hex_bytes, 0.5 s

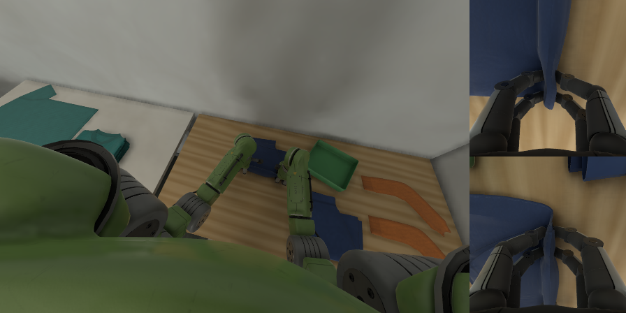R 238 770 303, 2 99 10, -30 11 -95, 4, tips 18 -7 144, 18 12 145, -18 12 146, -18 -12 145. L 47 769 364, 3 99 10, -30 11 -95, 4, tips 19 12 143, 18 -8 144, -18 -9 144, -18 11 144. Base. Camera 791, 0 88 48, 100 0 0

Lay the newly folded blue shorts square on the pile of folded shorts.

7FD7976F17FA8167FCFFF80080080080080080080080480D8008008007FA7946F7800800800FFF800800800800800800800800800800800800800800800
